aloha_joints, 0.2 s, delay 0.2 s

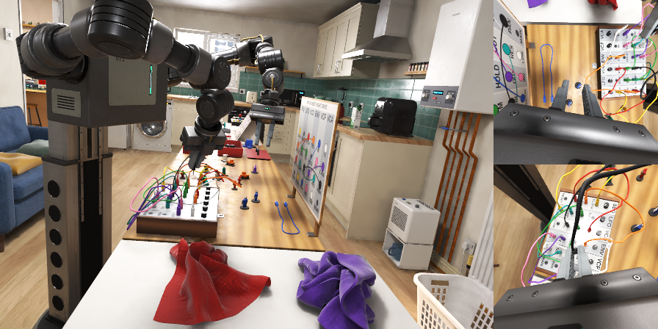R joints 102 21 -109 105 -54 33 36, 414 -64 980, -43 31 -85, 58 82 1, 9. L joints 114 35 -116 108 -48 17 -89, 535 148 1037, 8 -41 -91, -98 -21 1, 26. Torso joints 747. Base. Camera 908 -865 1215, -37 90 -23, 91 40 10
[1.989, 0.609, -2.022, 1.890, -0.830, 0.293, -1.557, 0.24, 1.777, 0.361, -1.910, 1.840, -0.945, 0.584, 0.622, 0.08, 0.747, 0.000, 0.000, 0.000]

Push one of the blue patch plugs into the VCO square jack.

[1.854, 0.237, -2.132, 1.473, -0.971, 0.282, -1.467, 0.24, 1.822, 0.354, -2.110, 1.816, -1.025, 0.733, 0.100, 0.00, 0.747, 0.000, 0.000, 0.000]
